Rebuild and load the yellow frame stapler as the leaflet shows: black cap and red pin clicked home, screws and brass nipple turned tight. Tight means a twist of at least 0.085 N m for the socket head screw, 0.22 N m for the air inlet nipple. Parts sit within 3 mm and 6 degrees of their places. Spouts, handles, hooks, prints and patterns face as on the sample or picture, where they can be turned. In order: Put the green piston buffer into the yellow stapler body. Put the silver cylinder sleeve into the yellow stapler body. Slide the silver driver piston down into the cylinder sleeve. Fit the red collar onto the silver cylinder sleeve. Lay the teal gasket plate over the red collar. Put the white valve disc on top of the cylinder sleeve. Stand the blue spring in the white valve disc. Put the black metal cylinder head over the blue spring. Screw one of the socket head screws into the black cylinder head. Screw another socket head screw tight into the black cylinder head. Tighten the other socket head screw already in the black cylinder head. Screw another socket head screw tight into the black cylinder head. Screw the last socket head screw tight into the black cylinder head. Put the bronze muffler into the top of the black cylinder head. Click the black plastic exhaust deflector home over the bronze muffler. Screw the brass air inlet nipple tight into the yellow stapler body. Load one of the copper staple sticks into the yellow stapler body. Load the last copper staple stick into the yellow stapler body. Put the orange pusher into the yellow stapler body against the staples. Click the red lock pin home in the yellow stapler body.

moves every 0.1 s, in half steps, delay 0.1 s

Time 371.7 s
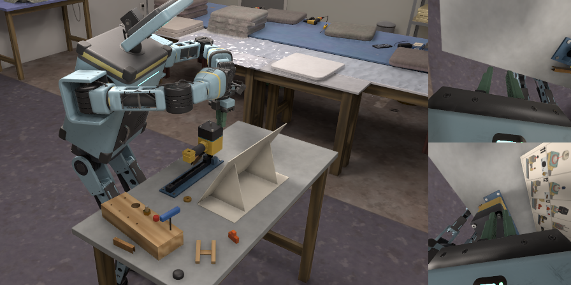C528 R509705686500600501569500427015e471645618 L515718745500600500450500414029e487660817

R500500502500606500500
R502500500500608500500e498484500
R502500500500608498500
R502500500500606498500
R502500500502606500500
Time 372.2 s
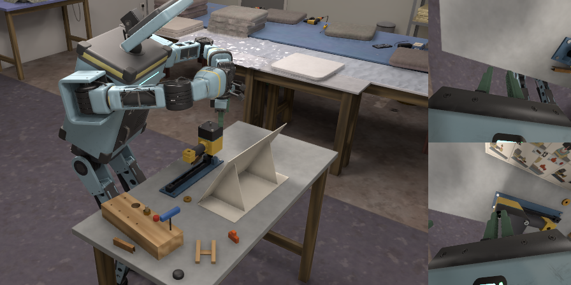C528 R509705686500600500483500402009e471642618 L515718745500600500450500414029e487660817

R502500500502608500500
R502500498500608498500
R502500498500608500500
R502500498500608500500e497480503
R502500498500606498500
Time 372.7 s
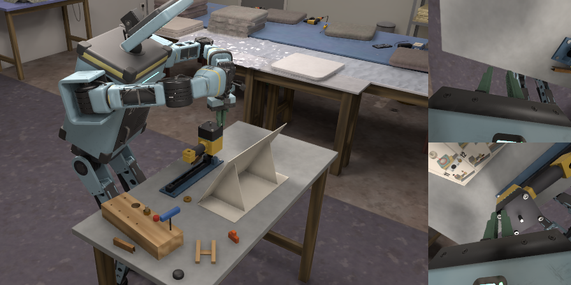C528 R509705686500600501407500462009e471640619 L515718745500600500450500414029e487660817

R502498498500606500500
R502498498500608500500
R500498498500608500500
R500498498500608500500
R500498500500608500500
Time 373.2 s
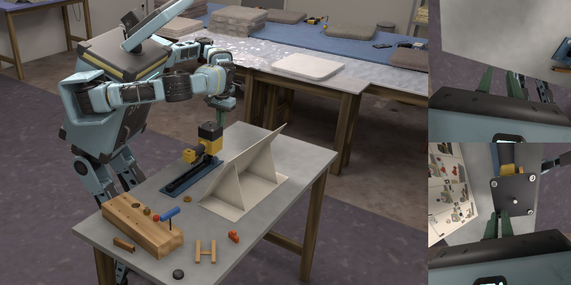C528 R509705686500600501419500558008e470636620 L515718745500600500450500414029e487660817

R500498500500606500500e494474508
R500498500502606500500
R500498500502608498500
R500498500500608500500
R500498500500606500500
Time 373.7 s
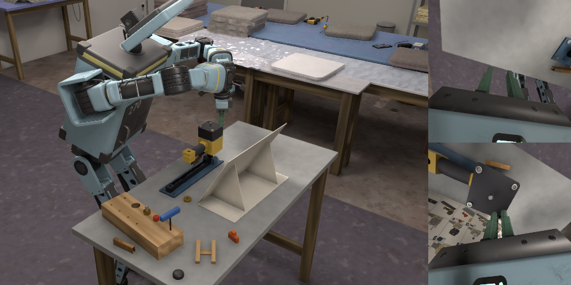C528 R509705686501600501506499600009e469630622 L515718745500600500450500414029e487660817

R500498500502606500500
R500498500502608500500
R500498502500608500500
R500498502500606500500e490470521
R500498502502606500500
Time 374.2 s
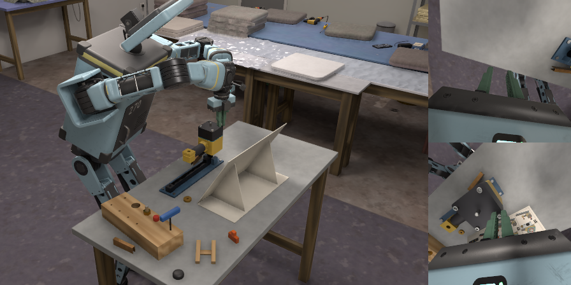C528 R509705686501600500588499548008e467625625 L515718745500600500450500414029e487660817

R500496502502600500500
R500496502502562500500
R500496502502522500500
hold
hold
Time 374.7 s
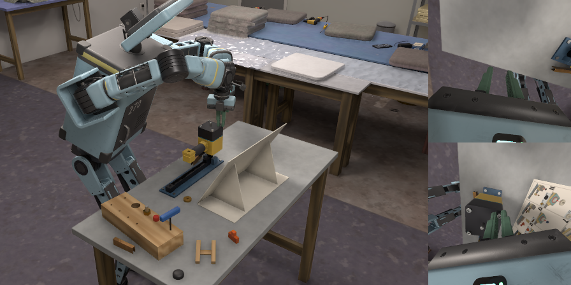C528 R509705686500600500598500482008e466620628 L515718745500600500450500414029e487660817

R502496502500454500510
R502498502500410500506
R500500498500394500500
R500502498500392500500
R500502498500392498500
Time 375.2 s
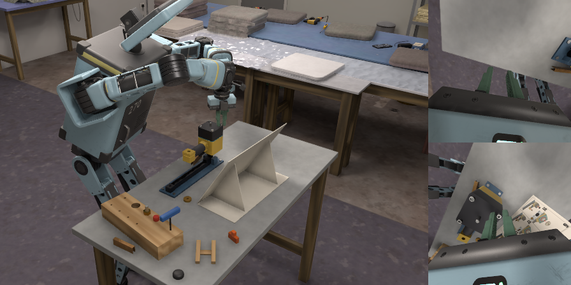C528 R509704686500600501594499534014e467623626 L515718745500600500450500414029e487660817

R500502498498392498500
R500500500498392500500
R500500500500394500500
R500500498500394500500
R500502498498392500500
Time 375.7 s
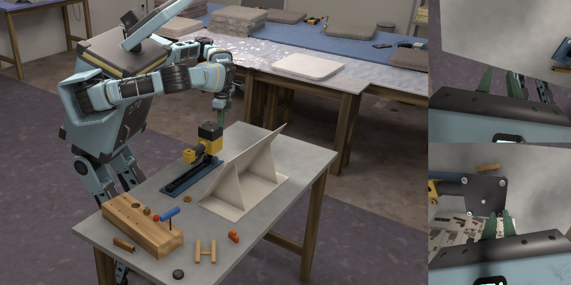C528 R509704686501600501521499598014e469630622 L515718745500600500450500414029e487660817

R500500500498392500500e503514495
R500500502500392500500
R500500502500392500500
R500500500500392500500
R500502498500394500500
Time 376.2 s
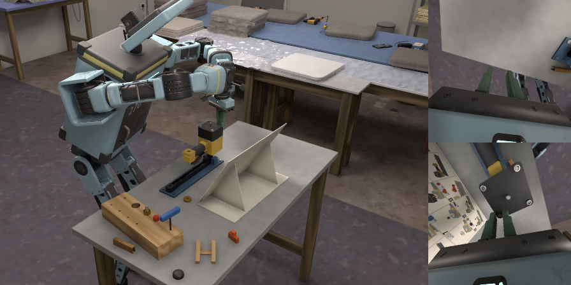C528 R509704686501600500428500569014e470635620 L515718745500600500450500414029e487660817

R500500498500394500500e501510496
R498500500500392500500
R500500500500392498500
R500502500498392500500
R500500500498392500500
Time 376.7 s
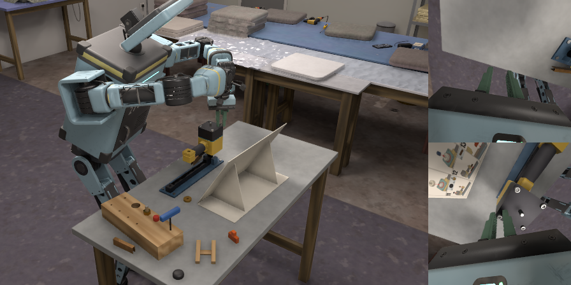C528 R509705686501600501403501476014e470639618 L515718745500600500450500414029e487660817

R500500500500392500500
R500500500500392500500
R500500500500394500500e500502498
R500500500500394500500
R500500500498392500500
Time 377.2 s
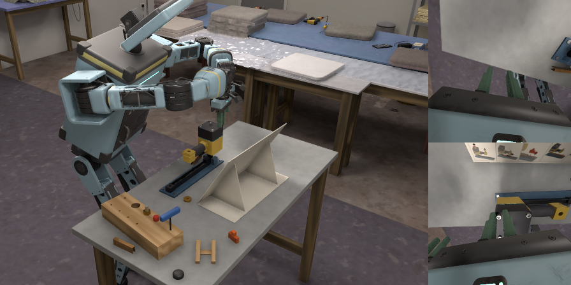C528 R509705685501600501469501405014e471642618 L515718745500600500450500414029e487660817

R500502500498392500500
R500500500500392500500
R500500500500400500500
R500500500500438500500
R500500502500478500500
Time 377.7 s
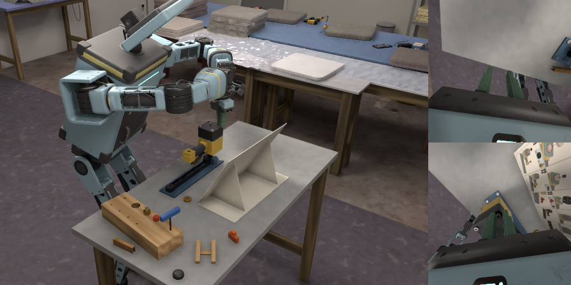C528 R509705685501600501563500422014e471645617 L515718745500600500450500414029e487660817

R500500500
hold
R500500500500508500485
R500500500500546500500
R500500500500586500500
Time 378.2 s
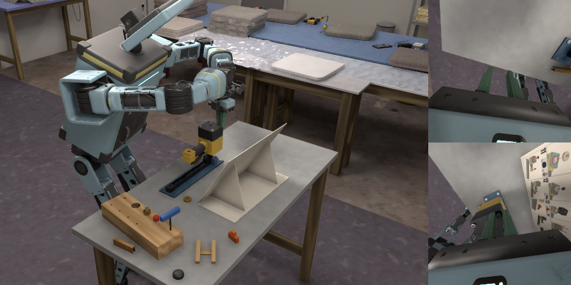C528 R509705686501600501569500427014e471645617 L515718745500600500450500414029e487660817

R502500498500604500500
R502500498500608500500e498484502
R502500498500610500500
R502500498500610500500
R503500495500610500500
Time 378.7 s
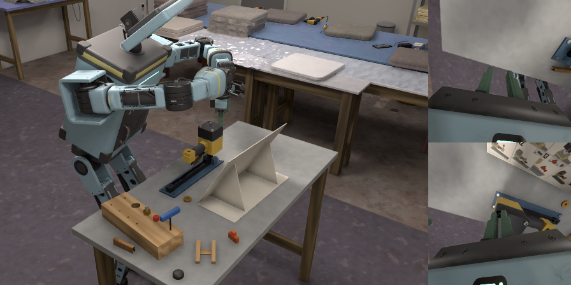C528 R509705686500600501485501401008e471642618 L515718745500600500450500414029e487660817

R501500496500610500500
R501500496500610500500
R501500496500608500500e498484502
R501500496500610500500
R501500496500610500500
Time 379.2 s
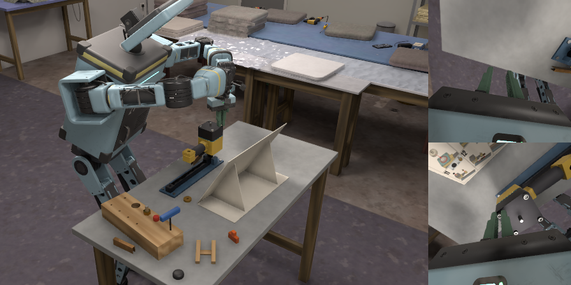C528 R509705686501600501408501460008e471640619 L515718745500600500450500414029e487660817

R501500496500610500500
R501500496500610500500
R501500496500610500500e497480507
R501498496500610500500
R499498496500610500500
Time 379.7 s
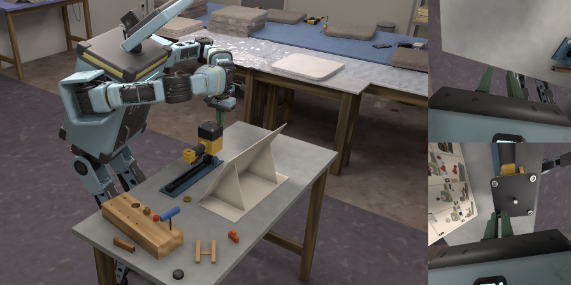C528 R509705686501600501418500557008e470636620 L515718745500600500450500414029e487660817

R499498496500608500500
R499498496500608500500
R500498498500610500500e494476508
R500498498502610500500
R500498498502610500500
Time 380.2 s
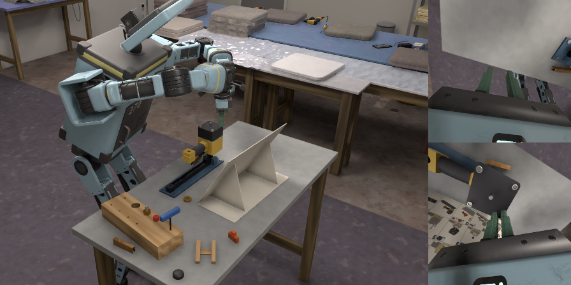C528 R509705686501600500505500600008e469631621 L515718745500600500450500414029e487660817

R500498498502608502500e495474513
R500498498502608502500
R500498498500608500500
R500498500500608500500
R500498500500608500500
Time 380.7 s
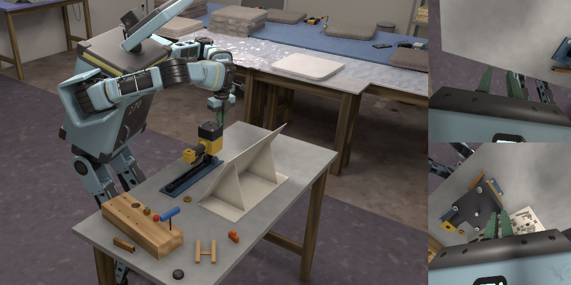C528 R509705686501600501588499548008e467625624 L515718745500600500450500414029e487660817

R500498500500600500500
R500496500500562500500
R502496500500522500500
hold
hold
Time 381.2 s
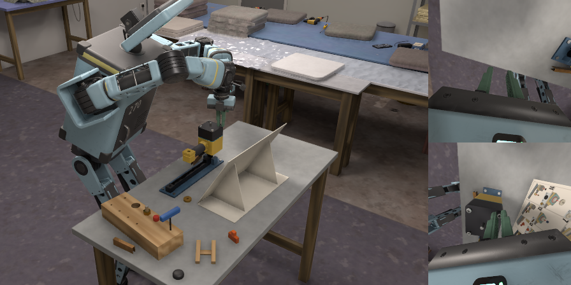C528 R509705686501600500598499482008e466620628 L515718745500600500450500414029e487660817

R502498500500456500510
R502498500500410500507
R500498498500392500500
R498502498498392500500
R500502500498392500500
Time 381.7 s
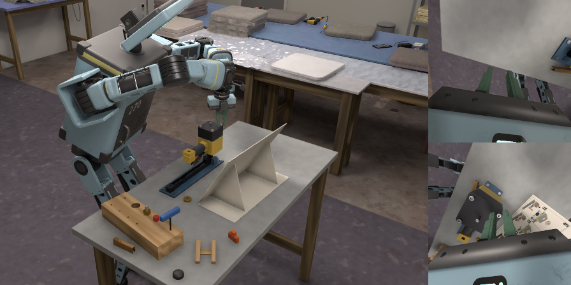C528 R509704685501600501594499534015e467624625 L515718745500600500450500414029e487660817

R500500502500392500500
R500500500500394500500
R500502498498392500500
R500502500500392500500
R500500500500392500500e503514493
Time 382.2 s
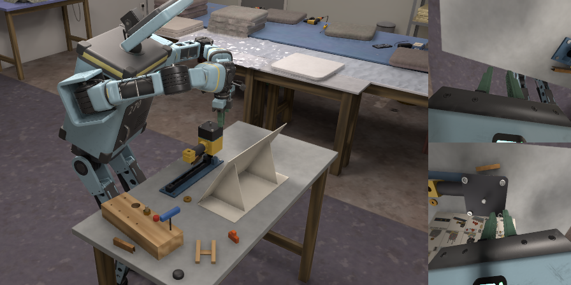C528 R509705685500600500520500598015e469631621 L515718745500600500450500414029e487660817

R498500500500392498500
R498500500500392498500
R500502500498392500500
R502500500498392500500
R500500500500392500500
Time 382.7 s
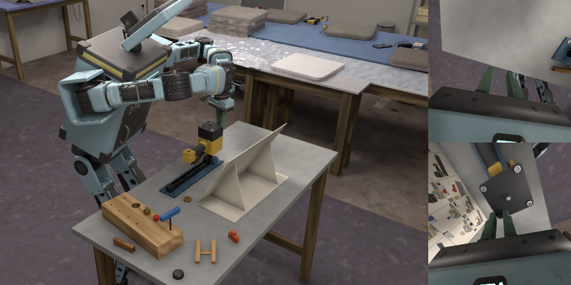C528 R509705685501600500428500569015e470635620 L515718745500600500450500414029e487660817

R500500500500392500500
R500500498498394500500
R500500500498394500500e502510500
R500502500500392500500
R500500500500392500500
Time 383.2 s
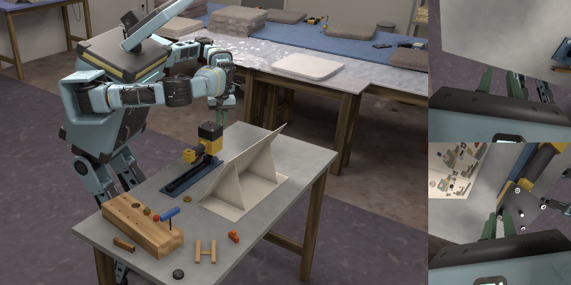C528 R509705685501600500403501476015e470639618 L515718745500600500450500414029e487660817

R500500500500392500500
R500502500498392500500e500506500
R500500500498392500500
R500500500500392500500
R500502500500392500500
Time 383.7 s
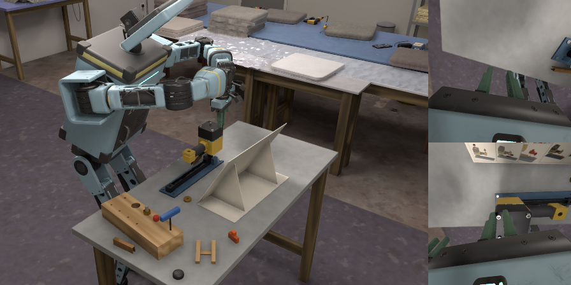C528 R509704685501600500470500405015e471642618 L515718745500600500450500414029e487660817

R500500500500392500500
R500500500498392500500
R500500500498400500500
R500500500500438500500
R500500500500478500500
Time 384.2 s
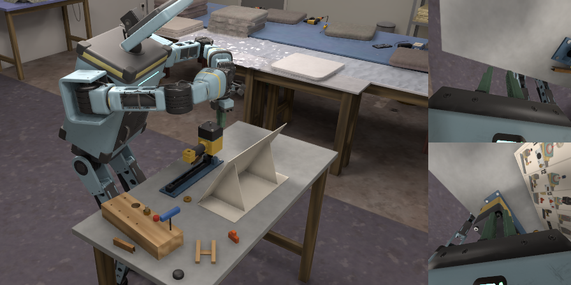C528 R509705685501600500564500423015e471645618 L515718745500600500450500414029e487660817

hold
hold
R500500500500546500485
R500500500500590500500e498486498
R502500498500606498500
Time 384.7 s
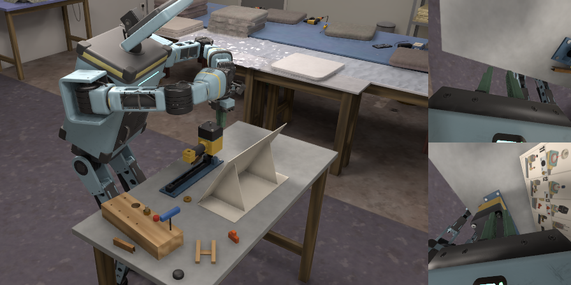C528 R509705686500600501561500421009e471645618 L515718745500600500450500414029e487660817

R503500497500610500500
R503500497500610500500
R503500495500610498500
R503500495500608498500
R503500495500608500500e498484500
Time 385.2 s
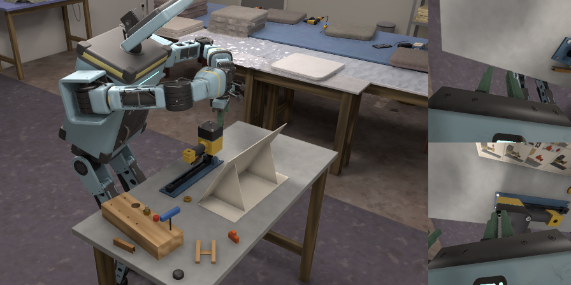C528 R509705686500600501466501406008e471643618 L515718745500600500450500414029e487660817

R503500495500608500500
R503500493500610500500
R503500493500610500500
R501500494500610500500
R501500494500610500500
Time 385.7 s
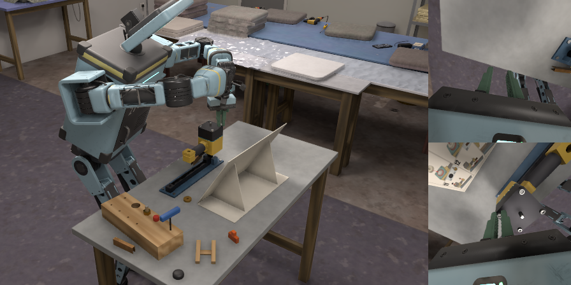C528 R509705686500600501402500479008e471639619 L515718745500600500450500414029e487660817

R501500494498608500500
R501500494498608500500e495478503
R501498494500608500500
R499498494500610500500
R499498494500610500500
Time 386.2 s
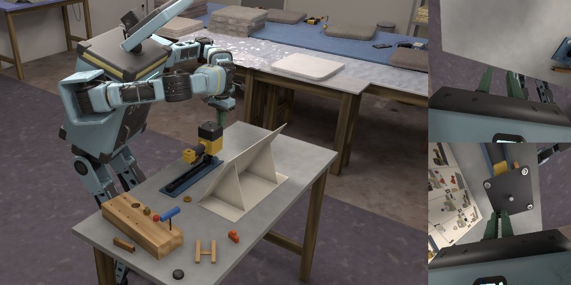C528 R509705686501600501430500572008e470635620 L515718745500600500450500414029e487660817

R499498496500608502500
R499498496500608502500e496478509
R499498496500608502500
R499498496500608500500
R500498498500610500500
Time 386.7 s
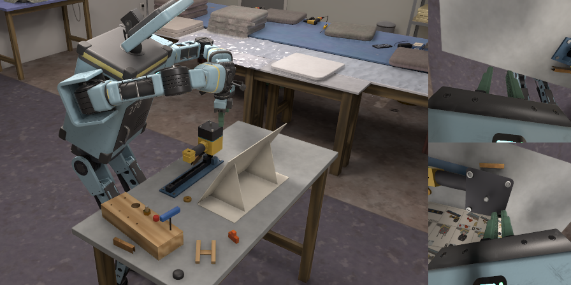C528 R509705686501600501524499597008e469630621 L515718745500600500450500414029e487660817

R500498498500610500500
R500498498500608502500
R500498498502608502500e493472514
R500498500502608500500
R500498500500600500500
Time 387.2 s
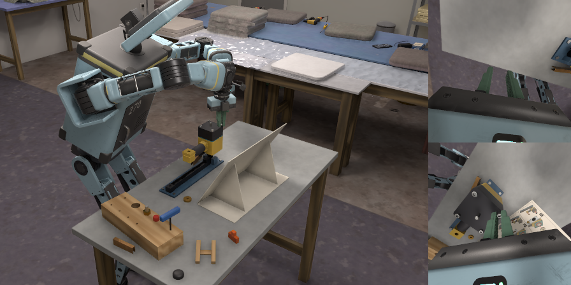C528 R509705685500600501595499530008e467625624 L515718745500600500450500414029e487660817

R500498500500562500500
R502498500500522500500
R502498500500504500500
hold
R502498500500492500510
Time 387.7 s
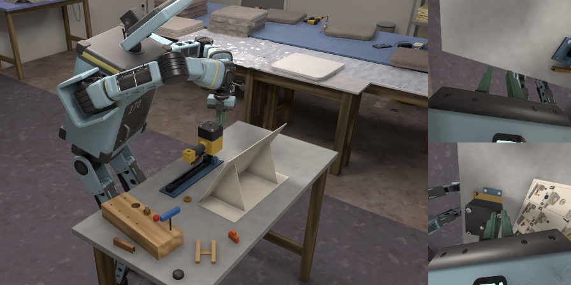C528 R509705685500600501598500482008e466621627 L515718745500600500450500414029e487659817

R502498500500454500506
R500498500500414500500
R500500500500396500500
R500502500498392498500
R500502500498392498500
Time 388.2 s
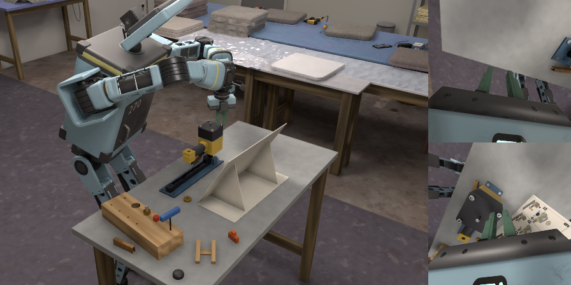C528 R509704685500600501594499534014e467625624 L515718745500600500450500414029e487659817

R500500500498392500500
R500500500500392500500
R500500498500392500500
R500500498498392500500
R500500500498392500500
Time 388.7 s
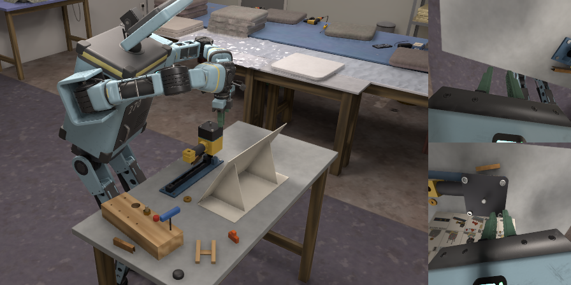C528 R509704685501600501520499598014e469631621 L515718745500600500450500414029e487659817

R500502500500392500500
R498502500500392500500e503512493
R498500500500392500500
R500500500500394500500
R502500500500392500500
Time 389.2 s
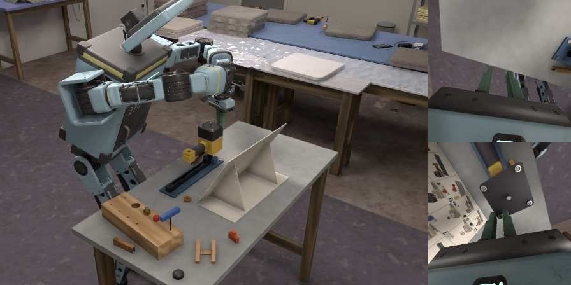C528 R509705685500600501427500569014e470636619 L515719745500600500450500414029e487660817

R500500500500392500500
R500500500500392500500
R500500500498392498500e500506498
R500502500498394498500
R500500500500392500500
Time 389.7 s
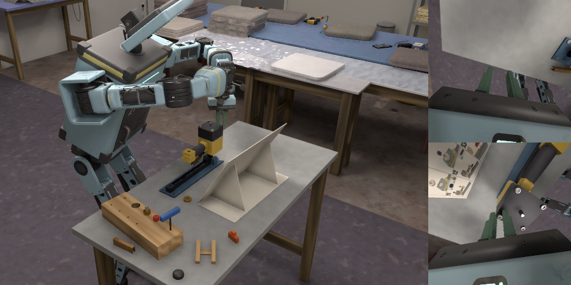C528 R509705685501600500403501475014e470640618 L515718745500600500450500414029e487660817

R500502500500392502500
R500500500498392500500
R500500500498392500500
R500500500500392500500
R500500500500394500500
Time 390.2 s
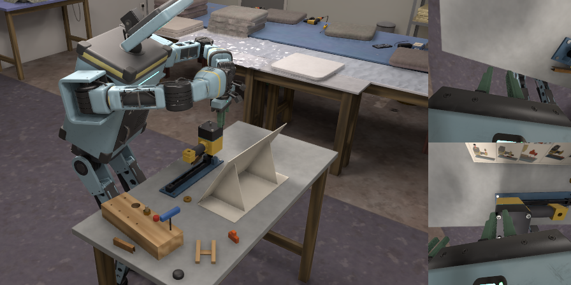C528 R509704685501600500471500404014e471643618 L515718745500600500450500414029e487660817

R500500500500392500500e500502498
R498500500500392500500
R500500500498400500500
R500500500498438500500
R500500500500476500500
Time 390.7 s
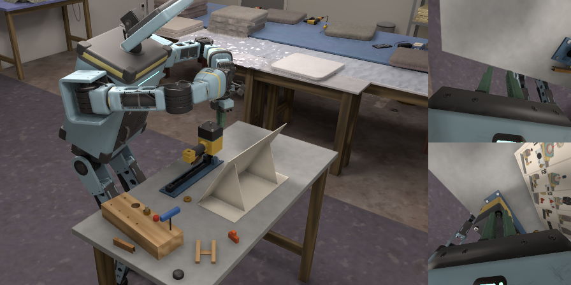C528 R509705685501600501564500423014e471645617 L515718745500600500450500414029e487660817

hold
hold
R500500500500546500486
R500500500500590500500
R500500500500606500500
